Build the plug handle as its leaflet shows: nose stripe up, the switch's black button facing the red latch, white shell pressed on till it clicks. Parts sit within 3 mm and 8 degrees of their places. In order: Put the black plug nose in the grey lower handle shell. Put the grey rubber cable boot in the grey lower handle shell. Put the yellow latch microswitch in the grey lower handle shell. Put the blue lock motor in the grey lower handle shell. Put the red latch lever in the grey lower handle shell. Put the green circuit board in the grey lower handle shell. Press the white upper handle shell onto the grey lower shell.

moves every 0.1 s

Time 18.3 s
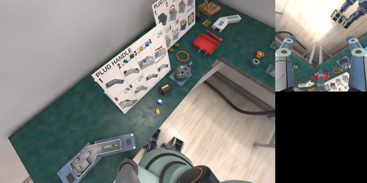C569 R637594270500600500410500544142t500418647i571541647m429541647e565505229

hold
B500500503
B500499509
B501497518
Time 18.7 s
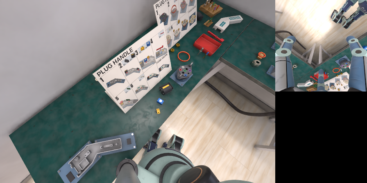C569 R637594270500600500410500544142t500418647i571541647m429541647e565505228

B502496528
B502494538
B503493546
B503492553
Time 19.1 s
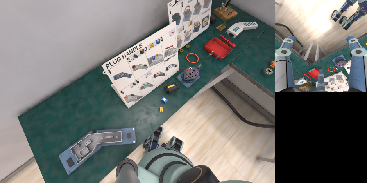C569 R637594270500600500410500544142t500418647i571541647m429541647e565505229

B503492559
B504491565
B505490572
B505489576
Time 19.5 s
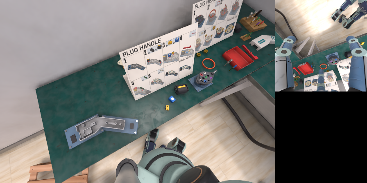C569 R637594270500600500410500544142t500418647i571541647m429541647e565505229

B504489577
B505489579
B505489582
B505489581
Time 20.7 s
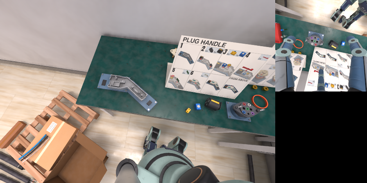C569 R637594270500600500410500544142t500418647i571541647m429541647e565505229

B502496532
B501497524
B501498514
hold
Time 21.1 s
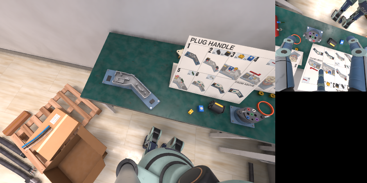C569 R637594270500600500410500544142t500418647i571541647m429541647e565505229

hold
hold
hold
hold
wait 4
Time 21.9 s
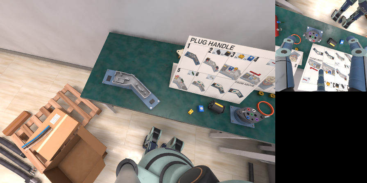C569 R637594270500600500410500544142t500418647i571541647m429541647e565505229

R497504502500506500500t500512500i490494500m510494500
R494509504500514500500
R489516507500523500500t500510499i491495499m509495499
R485522510500531500500t500507499i491495499m509495499
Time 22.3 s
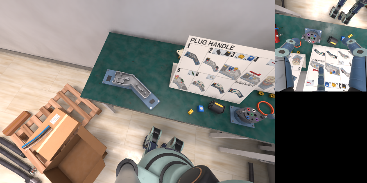C569 R635598271500600500421500562124t500430647i561535647m439535647e565505229

R483526511500538500500t500506500i490495500m510495500
R482529512500543500500t500506500i490494500m511494500
R484526511501538500500t500506500i489494500m511494500
R486522509501532500500t500507500i491495500m509495500
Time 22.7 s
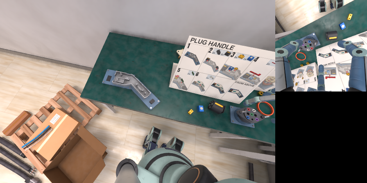C569 R627610276500600500468500595100t500438646i549528647m452528647e565506231

R486523509500528500500t500508500i496497500m504497500
R486526510500527500500t500508500i497498500m503498500
R484532511501533500500t500505500i499500500m500499500
R481537512501540500500t500504500i489494499m511494499
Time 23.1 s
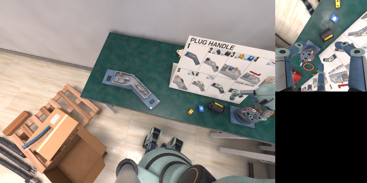C569 R621622281500600500514500599087t500447646i544525647m456525647e568508234

R482536511500544500500t500501500i499499500m501500500
R486532509500545500500t500507499i493496499m507496499
R491526505501541500500t500502500i504502500m496502500
R495520502501535500500
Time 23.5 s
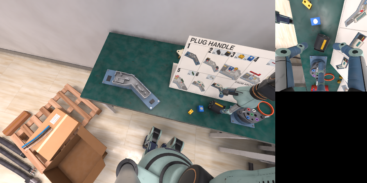C569 R615635284500600499565500576075t500451646i538522646m462522646e572511241

R498513501501525500500
R500508500500516500500
R500503500500508500500
R500501500
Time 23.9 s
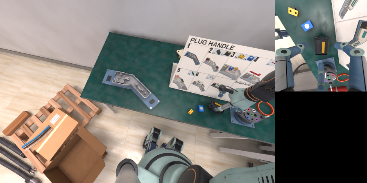C569 R614640285500600500587500549082t500450646i542524646m458524646e574512243

hold
hold
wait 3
R500508499
R501517498
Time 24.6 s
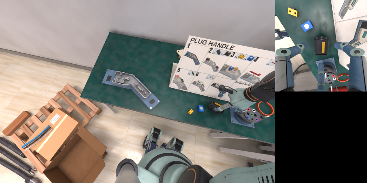C569 R614641284500600500587500549082t500450646i542524646m458524646e574513244

R502521499
R501521501
R500518501
R501516500
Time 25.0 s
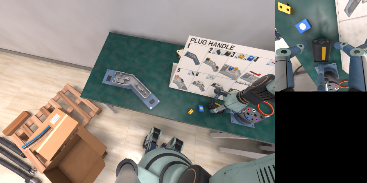C569 R614650284500600500587500549082t500450646i542524646m458524646e579517249

R501509500
R500503500
hold
Rt500506500i495497500m505497500
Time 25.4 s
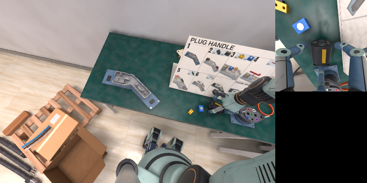C569 R615652284500600500587500549082t500451646i542524646m458524646e580518250

Rt500512500i489494500m511494500
Rt500512500
Rt500502500i497498500m503499500
Rt500506499i492495499m508496499
Rt500511497i486492496m514492496
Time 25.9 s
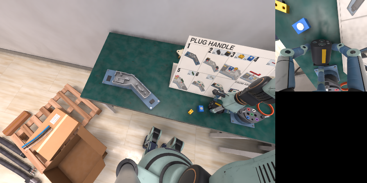C569 R615652284500600500587500549061t500462646i533519646m467519646e580518250

Rt500514497i483490495m517490495
hold
Rt500512497i485490495
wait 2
R499491500
R497481500500499500500
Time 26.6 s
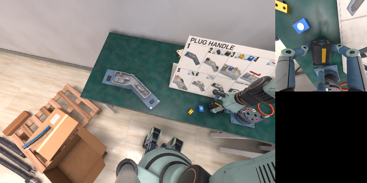C569 R615652284500600500587500549057t500463646i532519646m469518646e579517249

R490472503499498500500
R480467507498497501500
R462472512498497501500
R447482516498497501500i486489495m513493496
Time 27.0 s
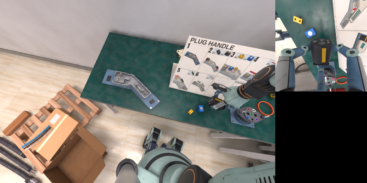C569 R605639287500600498585501553057t500463646i532519646m470517646e570511243

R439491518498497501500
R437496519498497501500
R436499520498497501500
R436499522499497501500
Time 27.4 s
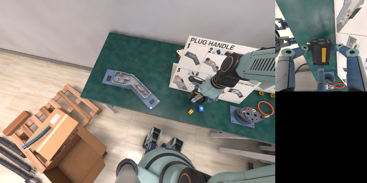C569 R578636295500600495583503556057t500463646i532519646m470517646e562509243

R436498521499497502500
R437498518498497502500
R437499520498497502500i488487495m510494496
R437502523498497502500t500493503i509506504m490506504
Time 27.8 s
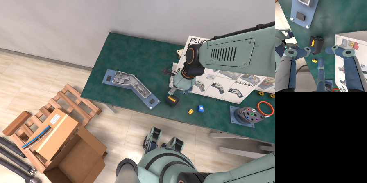C569 R551635304500600492580505560030t500474643i519509642m482511642e556511248

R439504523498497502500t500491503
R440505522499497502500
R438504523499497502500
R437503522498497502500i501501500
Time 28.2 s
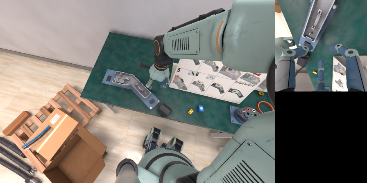C569 R524637314499599489577507564054t500465646i530517647m470518647e546517259

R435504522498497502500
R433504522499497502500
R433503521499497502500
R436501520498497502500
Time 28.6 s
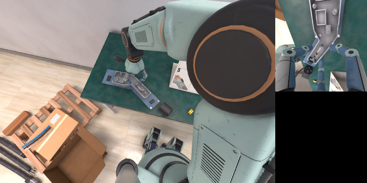C569 R499637322499599487574510567054t500465646i530517647m470518647e532526269

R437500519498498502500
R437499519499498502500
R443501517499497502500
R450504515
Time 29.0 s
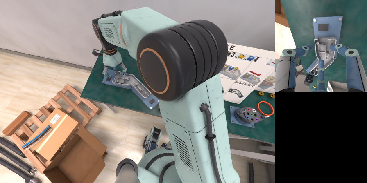C569 R469637331498599484571513570054t500465646i530517647m470518647e517540276

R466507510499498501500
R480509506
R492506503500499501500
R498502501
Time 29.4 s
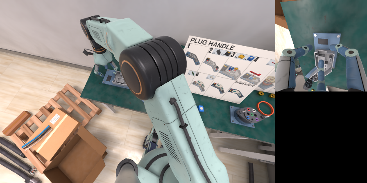C569 R459640333497598482569515571054t500465646i531517647m470518647e510549279

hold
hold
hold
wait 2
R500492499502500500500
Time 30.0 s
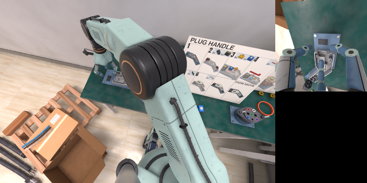C569 R459640334497598483569514571054t500465646i531517647m470518647e510548279

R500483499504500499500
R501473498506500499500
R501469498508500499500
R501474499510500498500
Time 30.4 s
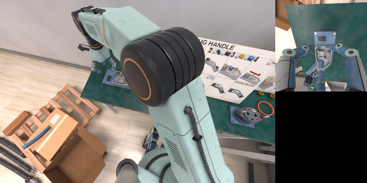C569 R459628333498600493569506572054t500465646i531517647m470518647e512540274

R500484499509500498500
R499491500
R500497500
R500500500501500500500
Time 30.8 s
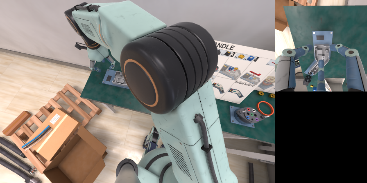C569 R459625333500600500569500572054t500465646i530517647m470518647e513536271

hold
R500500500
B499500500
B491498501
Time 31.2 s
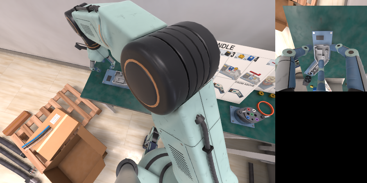C569 R459625333500600500569500572054t500465646i530517647m470518647e513535270

B477494502
B466491503
B465491504
B475494503
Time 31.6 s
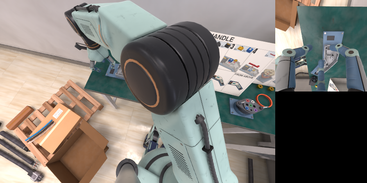C569 R459625334500600501569500572054t500465646i530517647m470518647e514535274

hold
R501502504499500500500
hold
hold
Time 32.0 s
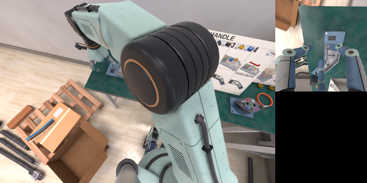C569 R459625333500600500569500572054t500465646i530517647m470518647e513535270

hold
hold
hold
R504494497t500505500i496498500m505497500
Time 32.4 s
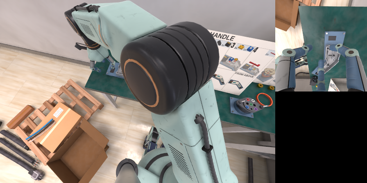C569 R459625333500600500569500572054t500465646i530517647m470518647e513535271

R511488493
R524488487500499500500t500505500i496498500m505497500
R536492481t500505500i496498500m505497500
R545494474500499500500t500505500i496498500m505497500
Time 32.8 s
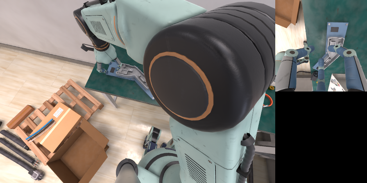C569 R471621327499600501568500573041t500472646i526515647m476514647e521527265

R549496469t500505500i496498500m505497500
R553497467499499499500t500505500i496497500m505497500
R554498468499499499500t500505500i496497500m505497500
R554498468499499499500t500505500i496497500m505497499
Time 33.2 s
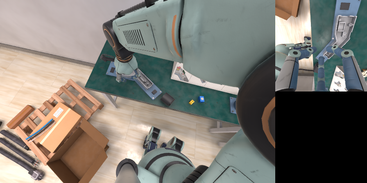C569 R491620314499600501567500574030t500477646i522512647m481511647e536514253

R553499468t500505500i496498500m505497499
R553500468499499499500t500505500i495498500m505497500
R556501467t500505500i495498500m504497500
R554503468499499499500t500505500i496498500m504497500
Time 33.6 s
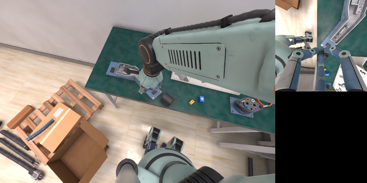C569 R518620298499600501566500575016t500484646i516509647m487507647e549506238

R551507470t500505500i496497500m504497500
R545515474500499499500t500505500i496497500m504497500
R537524478500498499500t500505500i495497500m505497500
R526533485t500505500i495497500m505497500
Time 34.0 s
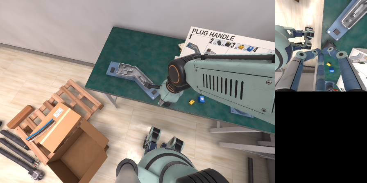C569 R536628287499600501565500576005t500491647i511506647m492504647e555504228

R515537492t500505500i495497500m505497500
R507531497t500505500i495497500
R503521498i495497500m503498499
R501510499500499500500t500504498i495497497m506496496
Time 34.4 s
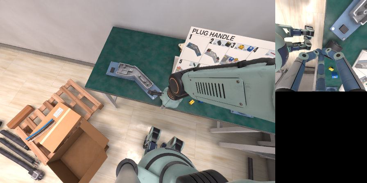C569 R539640286500600500564500577000t500493648i508504648m493504648e554506237

Rt500508496i490495494m511494494
Rt500512494i486492491m515491491
R500500500t500516491i482490487m519488486
Ri482490488
Rm518488487
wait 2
R497501502500501500500
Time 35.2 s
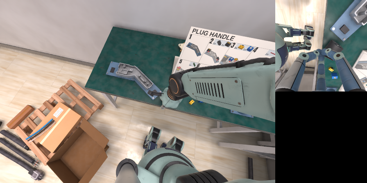C569 R539640286500600500564500577000t500494647i506504647m495504648e554507237

R495502504500502500500
R495505503500502500500
R497507502
R500511501500501500500
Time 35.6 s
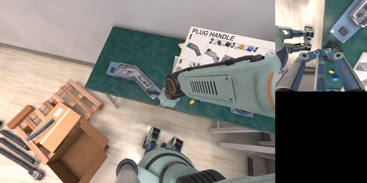C569 R537643287500600500566500575000t500494647i506504647m495504648e553508241

R503514502
R504516503
R504515504
R505509505
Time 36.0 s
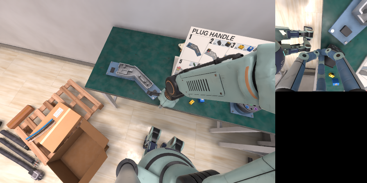C569 R539649288500600500566500575000t500494647i506504647m495504648e552510247

R507501507
R507496508
R507493508
R507493508
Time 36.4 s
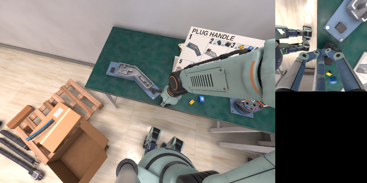C569 R542647292500600500566500575000t500494647i506504647m495504648e553511248

R507495509
R507496509
R507496508
R507497508
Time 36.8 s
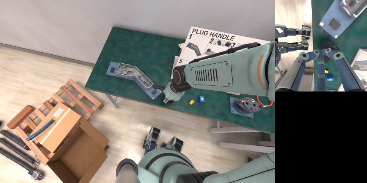C569 R545645295500600500566500575000t500494647i506504647m495504648e554510247

R507497508
R507497508
R508497509
R509499509
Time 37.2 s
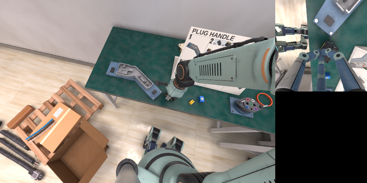C569 R548644299500600500566500575000t500494647i506504647m495504648e555511248

R508500508
R504495505
R500490501t500514492i483490488m518489487
R499487499t500501497i495497495m505496494
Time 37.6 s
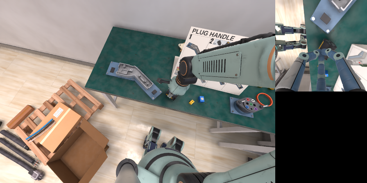C569 R550641301500600500566500575000t500494647i506504647m495504648e556511247

R499486499t500481500i519511500m481510500
R499484499t500463501i532518501m467519500
R500484499t500461500i533519501m468519501
R500489500t500474499i523514500m476514499
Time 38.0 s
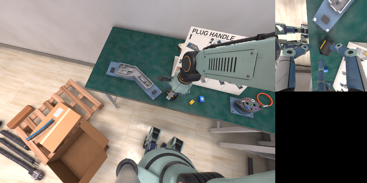C569 R549635300500600500566500575057t500462648i531518648m469518648e556508242

hold
R500500500
hold
Ri501500500m499500500
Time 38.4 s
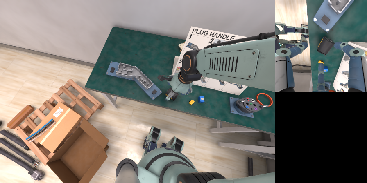C569 R549634300500600500566500575082t500451647i542525647m458525646e556508241

hold
hold
hold
R496499496t500505500i496498500m504497500
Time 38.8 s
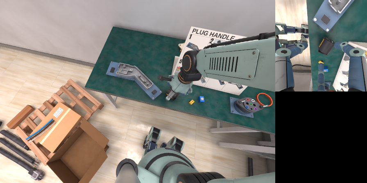C569 R549634300500600500566500575082t500451647i542524647m457525646e556508241

R492500492500499500500
R491508490500498500500t500505500i496498500m504498500
R492517490500498500500t500505500i496497500m504498500
R495519494t500505500i496497500m504498500
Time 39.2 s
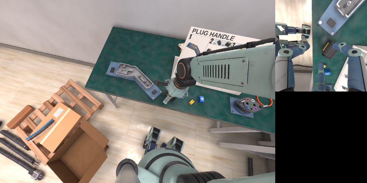C569 R546639296500600500564500577070t500458647i538522647m462522646e555508241

R498518498t500505500i495497500m504498500
R501516502t500505500i495498500m504498500
R502515503t500505500i495497500m504498500
R502515504t500505500i495497500m504498500
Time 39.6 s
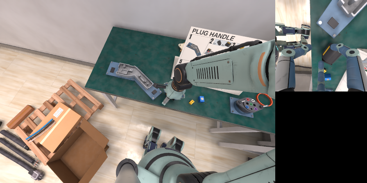C569 R546646297500600500564500577059t500464647i532519647m467519646e554511248

R502514504t500505500i495497500m504498500
R504507506t500505500i495497500m504498501
R506502507500499500500t500505500i499500500m504500501
R507497507t500505500m505499500
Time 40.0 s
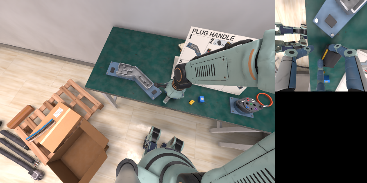C569 R547648299500600500564500577048t500469647i529516647m471514646e555513252

R507495508t500505500m505500500
R507494509t500505500m505499500
R507495507t500505500m504498500
R507495508t500505500m504498500
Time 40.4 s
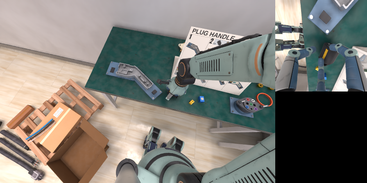C569 R550646302500600500564500577041t500476647i531517647m477513646e556513252

R507495508t500505500m504498500
R508495508t500505500m504498500
R508496509t500505500m504498500
R507497508t500505500m504498500
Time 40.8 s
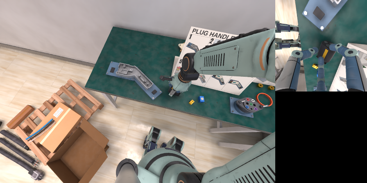C569 R554644306500600500564500577033t500483647i531517647m481511646e557513252

R508498508t500505500m504498500
R508499508t500505500m504498500
R507500508t500505500m504498500
R504496505t500505500m504498500
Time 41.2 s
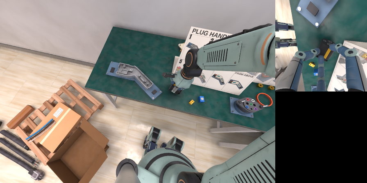C569 R557643310500600500564500577026t500489647i531517647m486508647e558514254

R501490501t500493500i490495499m493504500
R499486499t500478500i501501500m482511500
R498486499t500465500i514508500m472516500
R499485499t500471500i517510500m477513500
